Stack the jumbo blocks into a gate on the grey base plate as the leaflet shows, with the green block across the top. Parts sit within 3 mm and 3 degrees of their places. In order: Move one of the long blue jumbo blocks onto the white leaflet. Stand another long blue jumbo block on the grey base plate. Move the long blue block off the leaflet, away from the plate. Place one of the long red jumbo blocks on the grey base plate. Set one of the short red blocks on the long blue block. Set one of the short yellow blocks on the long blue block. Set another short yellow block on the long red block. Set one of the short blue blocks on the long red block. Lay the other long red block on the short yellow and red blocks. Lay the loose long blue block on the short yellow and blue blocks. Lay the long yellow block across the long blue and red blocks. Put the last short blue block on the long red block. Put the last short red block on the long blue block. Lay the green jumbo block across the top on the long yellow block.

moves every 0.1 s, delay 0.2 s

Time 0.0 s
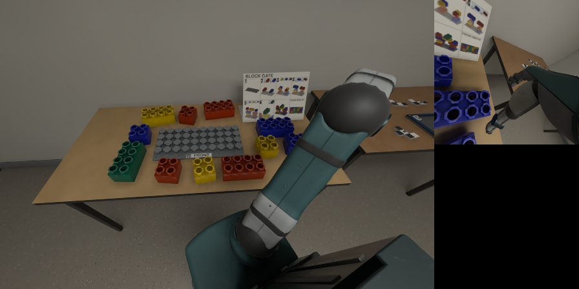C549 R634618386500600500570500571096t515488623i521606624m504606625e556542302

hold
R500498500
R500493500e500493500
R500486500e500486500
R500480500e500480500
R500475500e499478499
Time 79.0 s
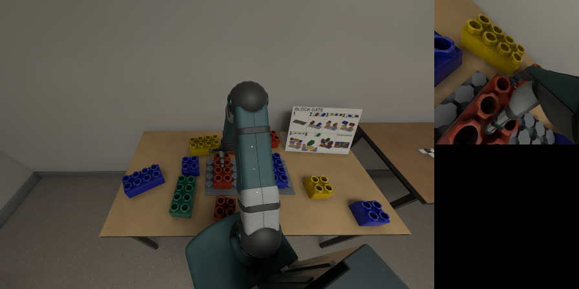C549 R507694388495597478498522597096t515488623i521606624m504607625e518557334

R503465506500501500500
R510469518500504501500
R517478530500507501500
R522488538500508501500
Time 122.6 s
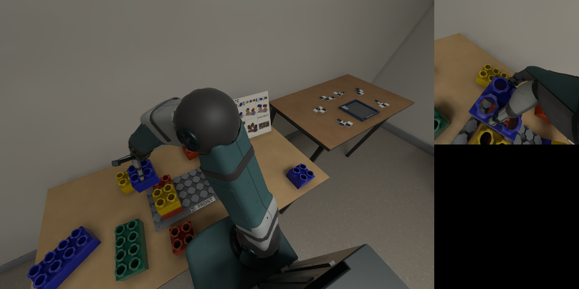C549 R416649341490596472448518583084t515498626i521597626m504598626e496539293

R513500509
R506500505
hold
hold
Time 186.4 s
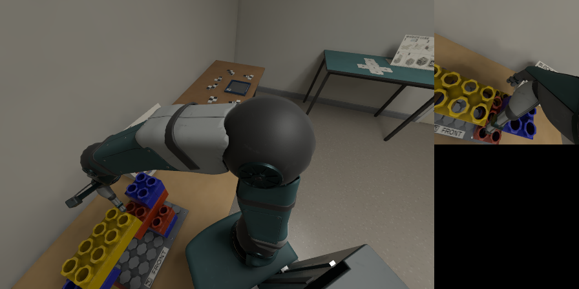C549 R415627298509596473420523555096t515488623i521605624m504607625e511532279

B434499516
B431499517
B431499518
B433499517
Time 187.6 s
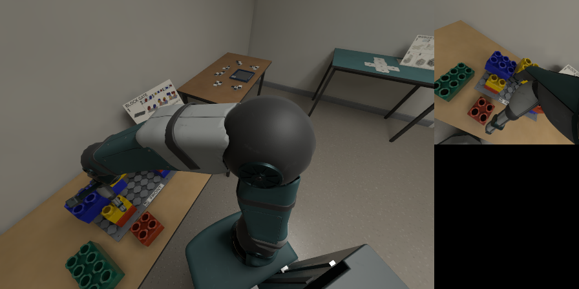C549 R415627299509596474420522555096t515488623i521605624m504607625e512532278

hold
hold
hold
hold
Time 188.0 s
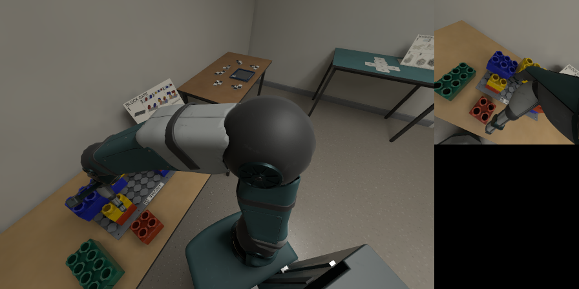C549 R415627298509596474420522555096t515488623i521605624m504607625e512532276

hold
R500512500
R500526500
R500540500
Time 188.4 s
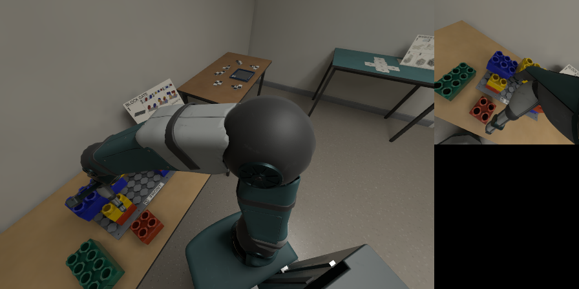C549 R415627298509596474420522555096t515488623i521605624m504607625e512532277

R500546500
R501550500
R501551501
R501552501
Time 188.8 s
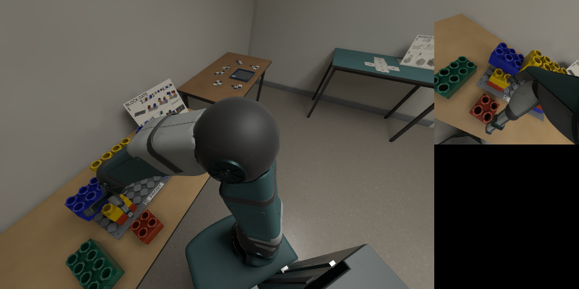C549 R415644298509596474420523555096t515488623i521605624m504607625e505534279

R501552500
R501551500
R501551501
R501552501
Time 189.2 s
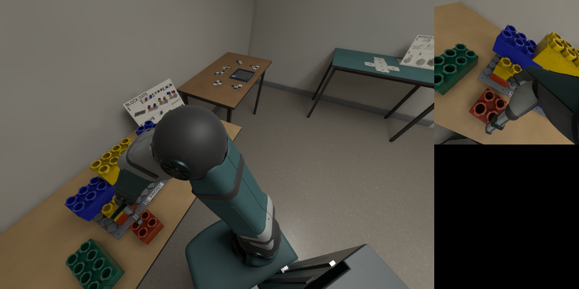C549 R415666298509596474420523555096t515488623i521605624m504607625e490539283

R500551501
R500543500
R501533500
R501522501
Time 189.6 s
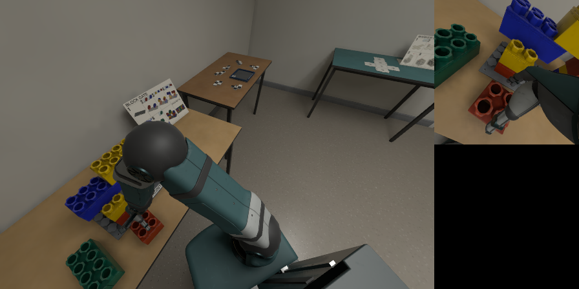C549 R415685298509596474420523555096t515488623i521605624m504607625e475550288

R501514501
R500507501
R500502500
hold
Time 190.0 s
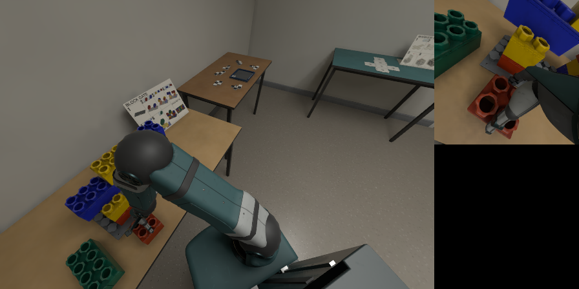C549 R415696298509596474420523555096t515488623i521605624m504607625e467557290

hold
Rt500510502i500495501m500495500
hold
Ri500493501m500496500
Rt500504500i500495500m500495500
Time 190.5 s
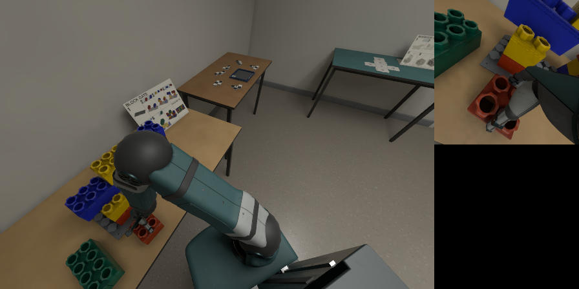C549 R415696298509596474420522555095t515493624i521602625m504604625e467558290

Rt500498500i500501500
Ri500502500m500495500
Rm500500499
Rt500507501i500494501m500499500
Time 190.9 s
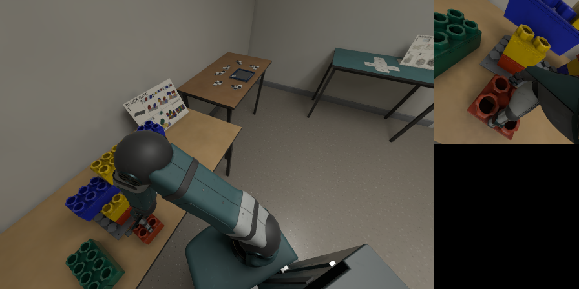C549 R415696298509596474420522555089t515495625i521600625m504599625e467558290

Rt500515501i500490501m500497500
Rt500519501i500488501m500494500
R500494500i500489501
R499483501t500516501i500487502m500492501
R496470501
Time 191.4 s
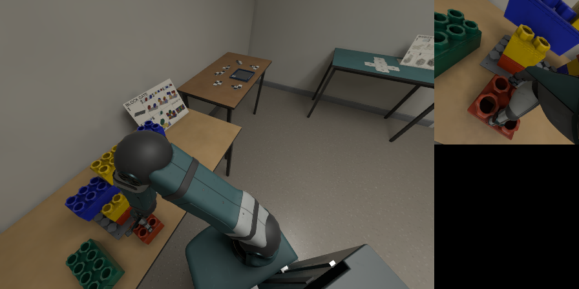C549 R415696298509596474420522555083t515499625i521597626m504598625e467558290

R492460502t501515501i499487501m500492500
R488453503500499500500
R485449503
R484447504500499500500
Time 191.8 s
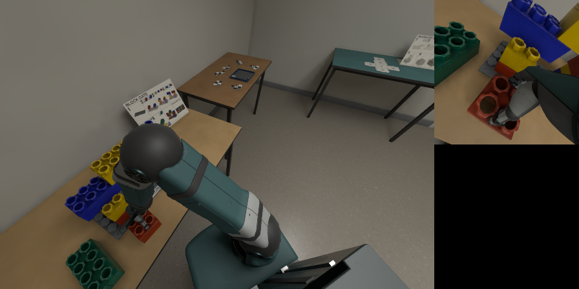C549 R413685299508596474420522555082t515500625i521597626m504598626e474551288

R483447504500498500500
R481447505
R479448505500498499500
R475451506501498499500
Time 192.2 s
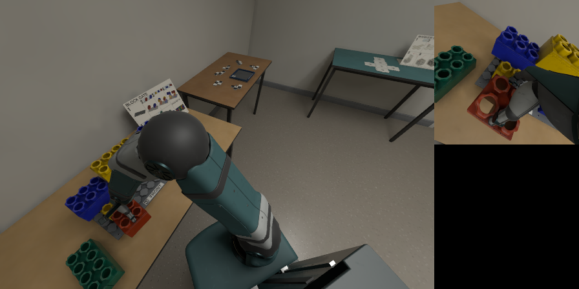C549 R407663301509596475419522554082t515499625i521596625m504597625e485542285

R470454507501498500500
R464460508501498500500
R458468510501497500500
R452479511501497500500
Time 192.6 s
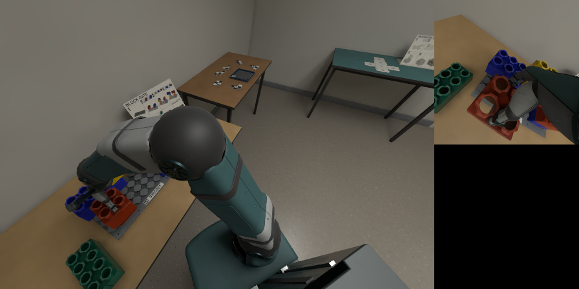C549 R398645303510596476418522552082t515499625i521596625m504597625e489540283

R448489512501497500500
R448496512501497500500
R452499512501497501500
R461499510501498501500
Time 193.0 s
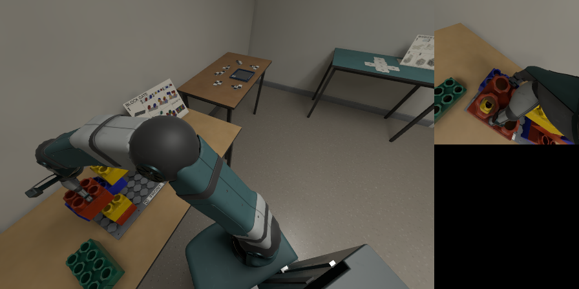C549 R377633308512597478416522549082t516499625i521596625m504597625e478547286

R471499507501498501500
R482499504
R491500502
hold
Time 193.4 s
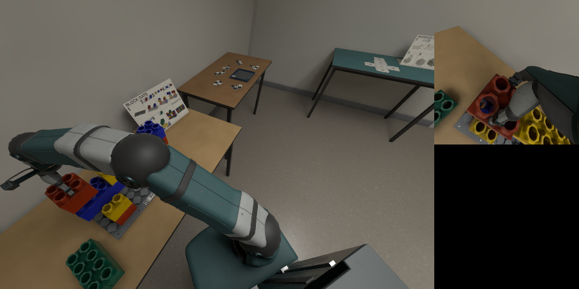C549 R361633312513597479414522546082t516499625i521596625m504597625e465560290

hold
Rt500517501m500494500
hold
R500499500
R500504500
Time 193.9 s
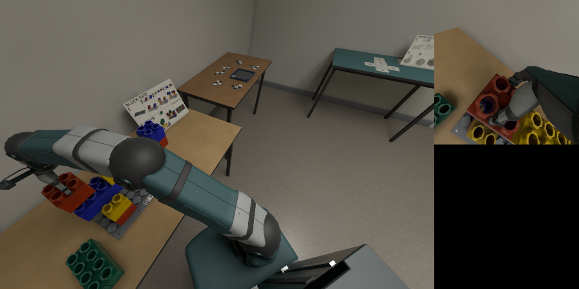C549 R358633313513597480414521546082t515499625i521596625m504597625e463562290

R500515500500499501500
R500519500
R500514500
R500509500500500500500
R500508500
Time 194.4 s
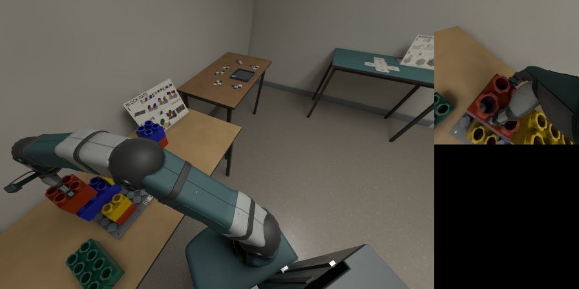C549 R358638313512597480413520546082t515499625i521596625m504597625e462563290

R500509501
R500510501
R501509501500499500500
R501506501
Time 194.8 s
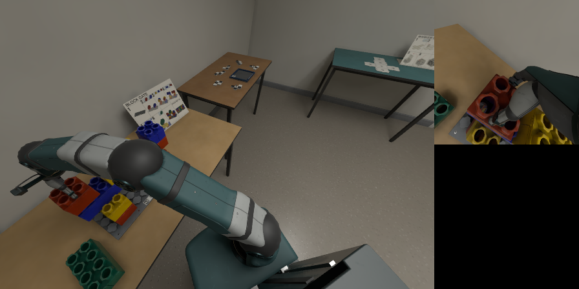C549 R358642313512597480413520546082t515499625i521596625m504597625e461564291

hold
R500501500500500500500
hold
hold
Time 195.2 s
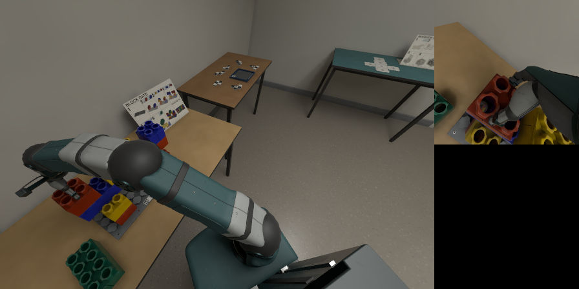C549 R358644313513597481413520545082t515499625i521596625m504597625e461564291

Rt500508501i500494501m500497500
Rt501500500i500501500m500500501
Rt500498500i500502500m500502500
Rt500496500i500503500m500504500
Rt500492499i500508499m500509500
R500501500t500491498m500507500
Rt500492497
Rt500497499
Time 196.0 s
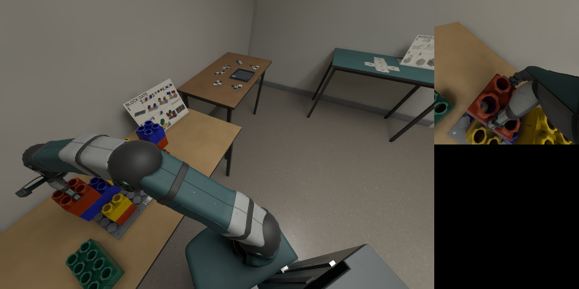C549 R358644313513597481413520545096t515491624i521604625m503605626e461565291

hold
Rt500501501
Rm501500500
hold
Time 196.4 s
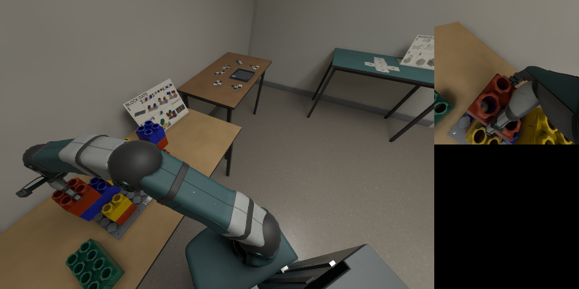C549 R358644313513597481413520545096t515487622i521606624m503606626e461565291

R501493500
R501482500
R501470498
R501462493499500500500
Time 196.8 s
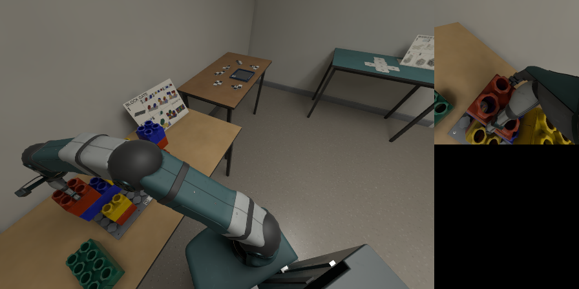C549 R358642313513597481413520545096t515488623i521606624m504606626e461564291

R502464479498501501500
R504477462496503502500
R505492450495504503500
R505506446494504503500
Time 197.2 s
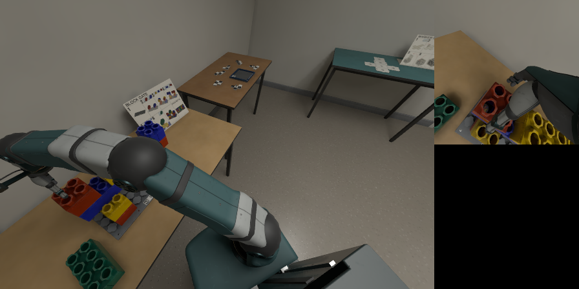C549 R359629307511597479413520546096t515488623i521606624m504606626e464560288

R505521451495503502500
R504535460496502501500
R503546468496502501500
R502551473497502501500
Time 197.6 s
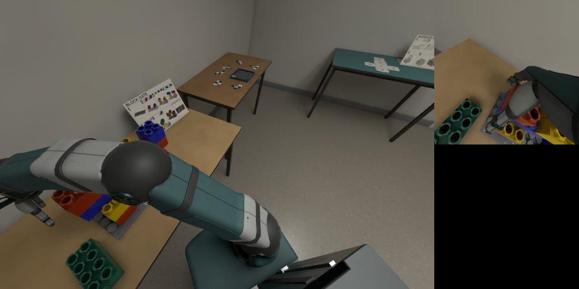C549 R361633287506595471415520548096t515488623i521606624m504606626e468554281

R502552476497501501500
R502552478498501501500
R502551480498501501500
R502547483498501501500
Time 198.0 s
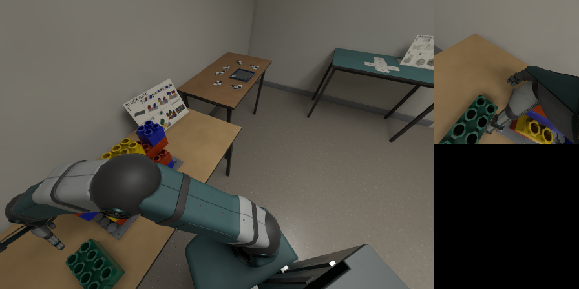C549 R361652277505594467416522549096t515488623i521606624m504606626e464558277

R502539486
R502529490499501501500
R501518494
R501508497
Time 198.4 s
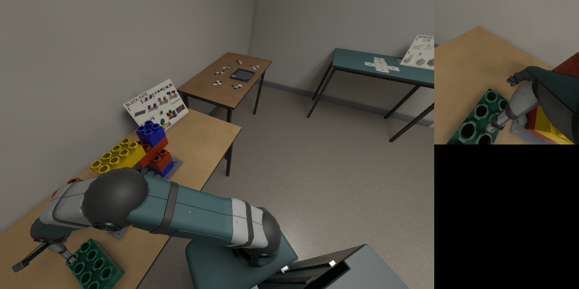C549 R362673269504593464416522549096t515488623i521606624m504606626e458565275

hold
hold
hold
R500500500500500500500
hold
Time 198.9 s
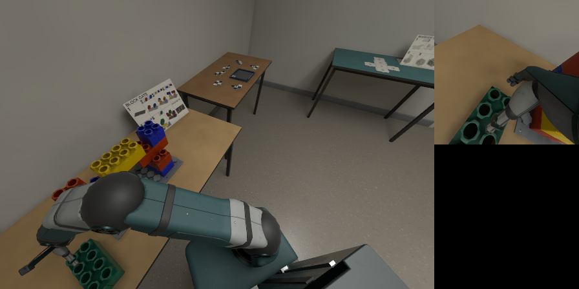C549 R362676268503593464416522550096t515488623i521606624m504606626e456567274

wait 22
R500510500
R500522500
R500534500
R500539500
R501536501
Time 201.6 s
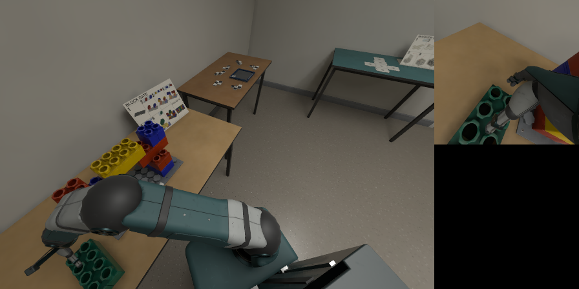C549 R362682268503593464416522550096t515488623i521606624m504606626e455570274

R500527501
R500515501
hold
hold
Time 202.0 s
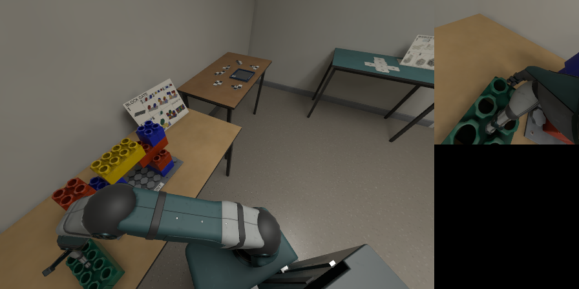C549 R362694268503593464416522550096t515488623i521606624m504606626e450578274

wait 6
Rt500509502i500491502m500495500
hold
Rt500507501i500493501m500496500
Rt500499500i501500500m500496500
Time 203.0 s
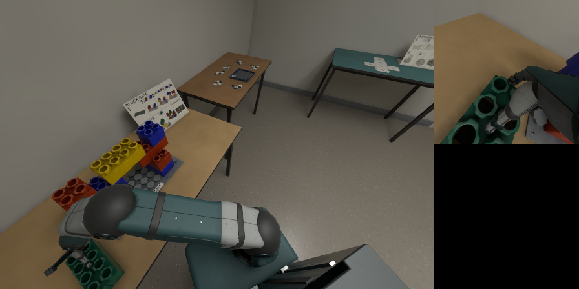C549 R362696268503593464416522550096t515490624i521604625m504605626e449579274

Ri500501500m500495500
Ri500501500
Rm499500500
Rt500507501i500496501m500499500
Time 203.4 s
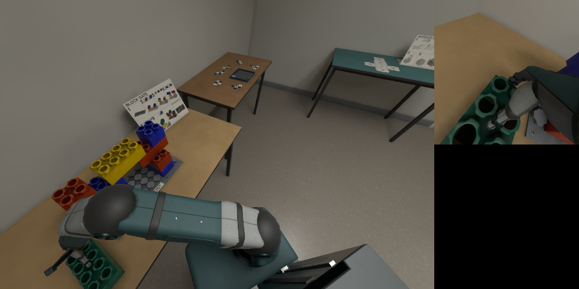C549 R362696268503593464416522550091t515493624i521600626m504598625e449579274

Rt500514502i500492501m500496500
Rt500518502i500489501m500494500
R501496500t499515502i500489501m500493500
R502485499t499515501i500488501m500492500
R505473499500499500500
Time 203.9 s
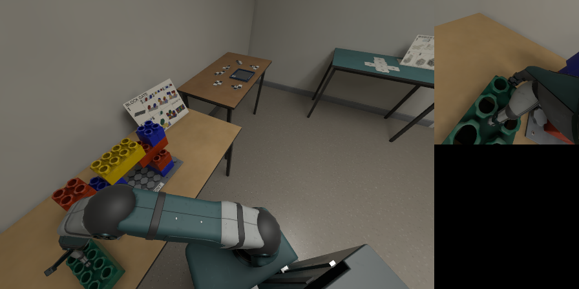C549 R362696268503593464416522550084t516498625i521597626m504598625e449579274

R510461498501498500500t501515501
R516455497502497500500
R520450496502496499500
R522449495502495499500
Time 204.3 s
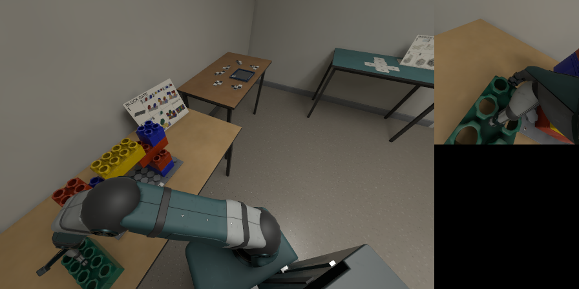C549 R364686268503593464415521549083t514498625i521596626m504597625e454572274

R523448495502495499500
R524448495502495499500
R524447495502495499500
R523448494502495498500t503515501
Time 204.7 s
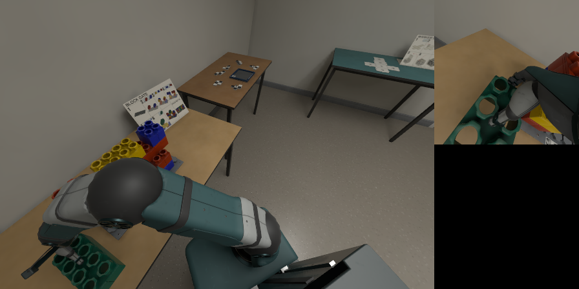C549 R374663266505595468412520543083t515498625i521596626m504597625e466556273

R523448494502495498500
R523448495502495499500
R524448495502495499500
R523449495502495499500
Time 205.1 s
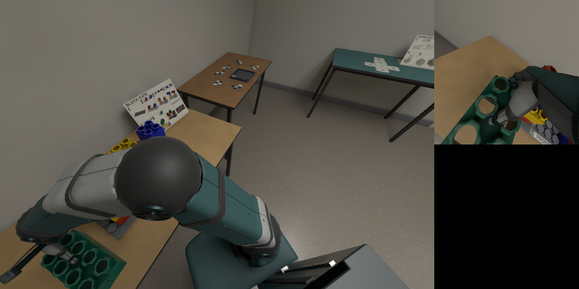C549 R384642265508595471409519538083t516498625i521596626m504597625e482543273

R521453495502495498500
R518459495502496498500t500515501
R514468496501497499500
R509479497501498499500
